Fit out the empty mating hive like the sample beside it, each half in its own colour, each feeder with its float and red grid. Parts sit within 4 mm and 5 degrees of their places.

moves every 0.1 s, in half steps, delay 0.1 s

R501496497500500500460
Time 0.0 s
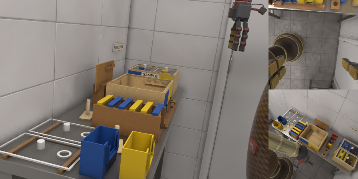C515 R608514524500600500515500599132e623379444

R490504507508496502460
R472518519519490504460
R452536533532484507500
R436548544543480509460
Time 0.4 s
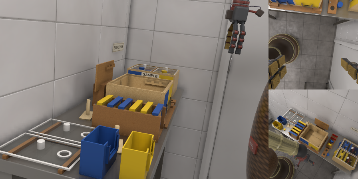C515 R602519528497599512509488599123e621380444

R429556549548478510460
R429558551550476512460
R429558551548478513460
R432554549547480512460e466550553
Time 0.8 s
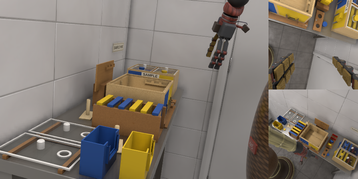C515 R587531539486589543496456590088e616386450

R431554548547482512460e458558563
R425556547550482512460
R426556548550478512460
R431552545546474514466
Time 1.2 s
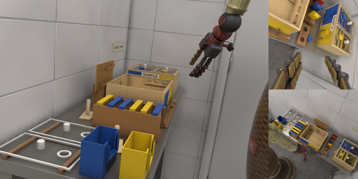C515 R572544551473569567489429569051e607401463

R440546539542468515500
R448540531536462514500
R455534526531456513500
R458530524526454514500
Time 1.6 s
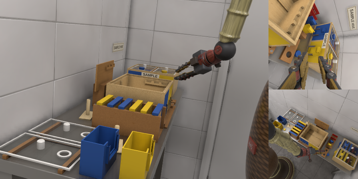C515 R561552558453550573483414547026e605416474

R461528522523452516500
R460528520521452517500
R463528520520452518500
R463528520520454518500
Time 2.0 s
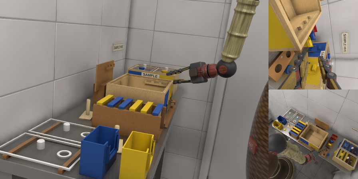C515 R551559564424530557480405524026e612440491

R461530522519456521500
R458534524519458524500
R458536524520462525500
R463536523517472525500
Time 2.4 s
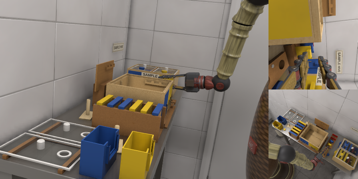C515 R543566569408513537489401508026e614458499

R471530518512482521500
R486516507
hold
hold
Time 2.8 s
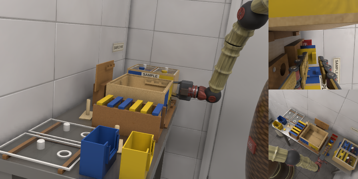C515 R537571572403500526500400500026e613479504

hold
hold
hold
R502494499
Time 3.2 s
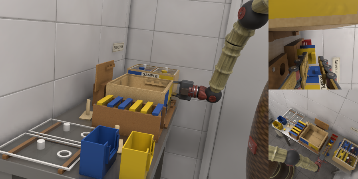C515 R538571572404500527500400500026e613479504

hold
hold
hold
hold
R485494503
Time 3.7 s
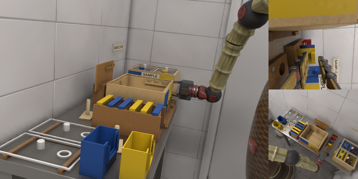C515 R538571572404500527500400500026e614479504

R470494506
R466494507
R473496504
R487494502501500502500
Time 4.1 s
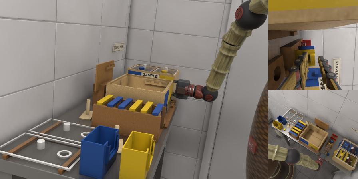C515 R532571574404500526500400501026e610480504

hold
hold
hold
hold
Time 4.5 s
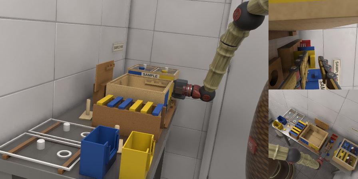C515 R531571574404499526501400500026e609481504

hold
hold
R502494496
hold
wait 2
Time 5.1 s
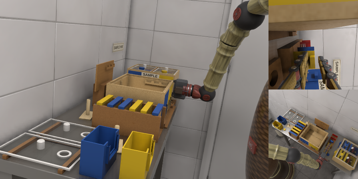C515 R531571574404499526501400500026e609480504

R501496497502500499481
hold
R501494497500500500500
hold
hold
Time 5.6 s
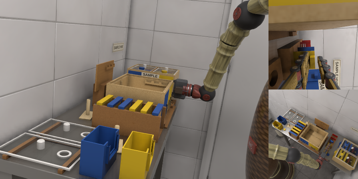C515 R531571574404500526500400500015e609480504

R503496498
hold
hold
R503482498
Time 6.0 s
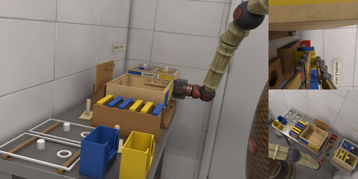C515 R531571574404500526500400500011e609480504

R502460496
R508442494
R520442486498498501500
R542454476497498502500
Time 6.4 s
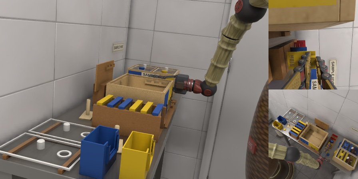C515 R532562573404500527500400500011e610471503

R568470465495498503500
R588480454493498505500
R597484450492498506500
R597484443492498506500
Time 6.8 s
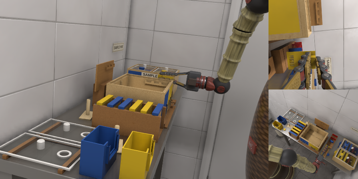C515 R549557565404499527502400505011e621463502

R591486435492498506500
R577486421493498505500
R555488407495498503500
R524492396
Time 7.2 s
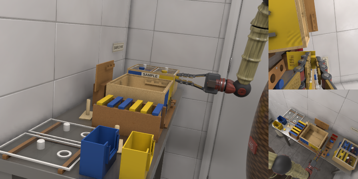C515 R565555549404498527504401510011e631456498

R491496392499498503500
R465498407
R453498435
R460498467
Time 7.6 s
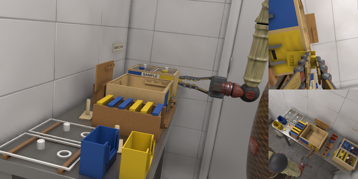C515 R561555532404498527505401511011e629454495

R481498486
R499496496
hold
hold
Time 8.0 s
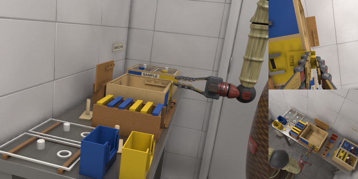C515 R557555530403497526506401511011e625454494

hold
R494500499501500497500
R493504500499502496500
R496510501
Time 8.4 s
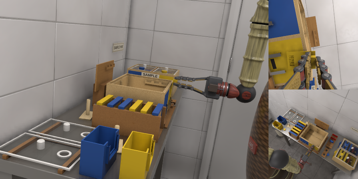C515 R556556530403499526504401511011e624453494

R500512500
R504508502500500500500
R505504504
R502508499505500497500
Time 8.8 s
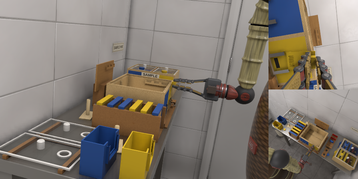C515 R556558531404500526503401511011e624456495

R500516493509500496500
R498526487514500493500
R499532484516500491500
R499532488513500494500
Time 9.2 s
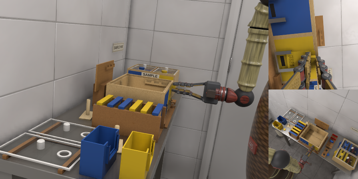C515 R555564529404502526499400502011e624459495

R503526493
R502512496
hold
hold
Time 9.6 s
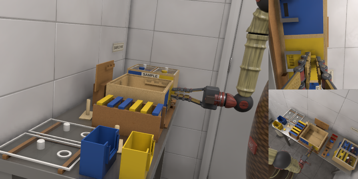C515 R555568528404502526498400500011e624463495

R503496498500500500510
hold
hold
hold
hold
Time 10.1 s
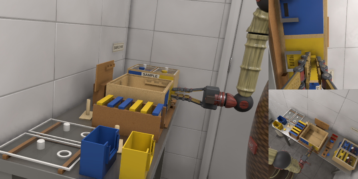C515 R555568528404502526498400500017e624463495

hold
R504496499
R524496500499502503500
R548496506501504504500
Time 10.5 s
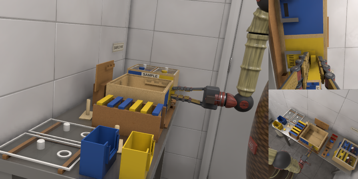C515 R556568528404502526498400500022e625463495

R556496532501504504500
R551494564
R537496589500502500500
R522496596
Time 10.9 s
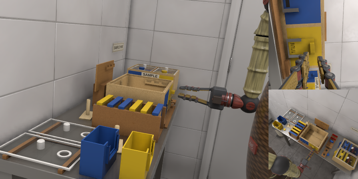C515 R567567538404500529500400500022e633466498

R493498589
R467500579
R441502560
R428502544
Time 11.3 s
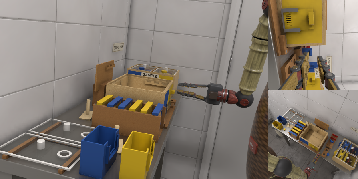C515 R564568556404500529500400500022e629470501

R422500534
R422500532
R423502533
R423504533
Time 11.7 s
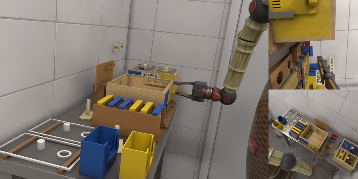C515 R550569564404500529500400500022e621473502

R423502533
R424502530
R432500528
R443498522
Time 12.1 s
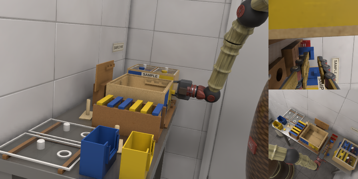C515 R532571572404500529500400500022e608479502

R467498513
hold
hold
hold
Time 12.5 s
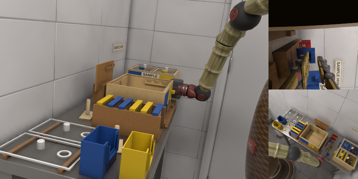C515 R526571575404500529500400500022e606481502

R484496501
R469496504
R465496505
R476496504500502500500
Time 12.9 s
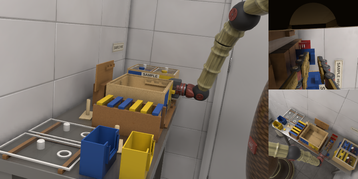C515 R521571576404500529500400500022e603482502

R488494501
hold
hold
hold
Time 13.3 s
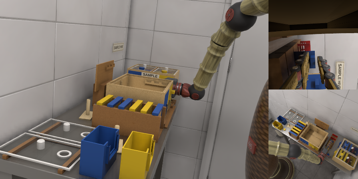C515 R519571577405500530500400500022e602482502

R502496499500500500486
hold
hold
hold
hold
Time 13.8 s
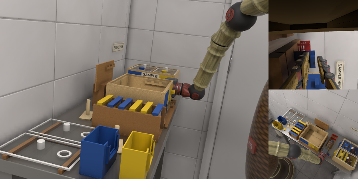C515 R519571577405500530500400500017e602482502

hold
hold
hold
R502492496501500502496
R502472496
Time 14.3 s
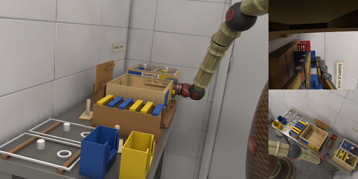C515 R519571577405500530500400500012e602482502

R505448497
R515436494
R534446489498498501500
R562464481497498502500
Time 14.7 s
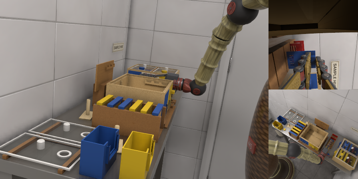C515 R520563577405500531500400500012e602474501

R588478476495498503500
R606488471493498505500
R611488470493498505500
R609488469493500505500
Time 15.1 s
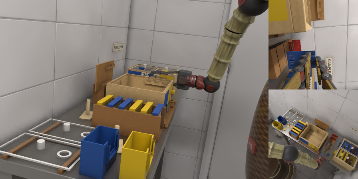C515 R539558571405499530502400504012e616465502

R607486465495500503500
R600486451495498503500
R588488434495498503500
R561490412495498503500
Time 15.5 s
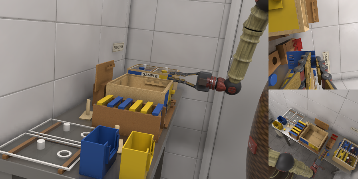C515 R561556563405499530504400509012e630460500

R531492396
R501494388499498503500
R482496386
R474498387
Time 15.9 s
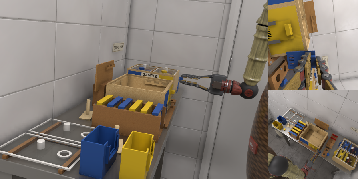C515 R566555545405499530505401510012e632455496

R472498388
R474496387
R474496387
R469496391
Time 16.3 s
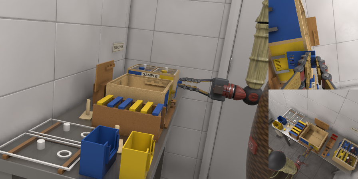C515 R560555519405498530505401511012e625452490

R462498395
R457498420
R457498447
R473496475
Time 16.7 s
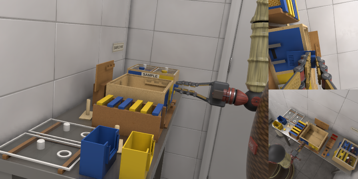C515 R551555500405498530505401510012e615453486

R492496491
R503496498
hold
hold
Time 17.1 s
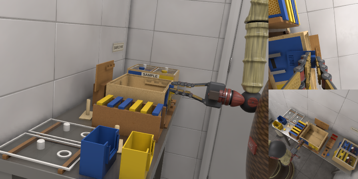C515 R549555498404498529506401510012e613453485

hold
R497500499499502498500
R494504502499502496500
R496508501
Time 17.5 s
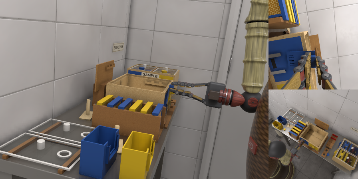C515 R548556498405499530505401511012e612453485

R499510498
R503510501
R503506505
R503508501503500498500
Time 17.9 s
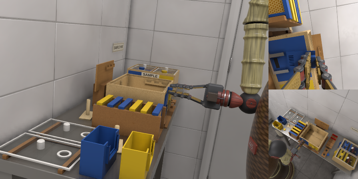C515 R547558499405500530504401511012e612455486

R502516492508500494500
R498526487514502493500
R497532485517500493500
R499532488513500494500
